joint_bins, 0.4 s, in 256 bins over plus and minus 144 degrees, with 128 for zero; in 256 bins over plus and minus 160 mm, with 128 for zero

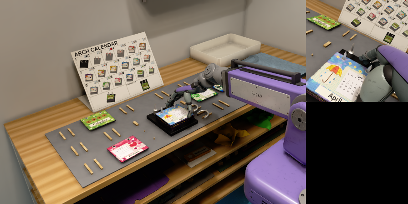R joints 14 78 15 38 -49 -28, 635 -23 71, 2 37 -93, 100 5 4, 93, tips 15 -16 119, 21 111 116, 4 111 119, -13 112 116, -28 107 95. Torso joints 687. Base. Camera -208 730 785, 69 -51 -51, -62 -78 -6

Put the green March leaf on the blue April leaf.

131 132 141 127 124 128 255 128 128 128 128 128 128 128 128 128 128 128 128 128 128 128 128 128 128 128
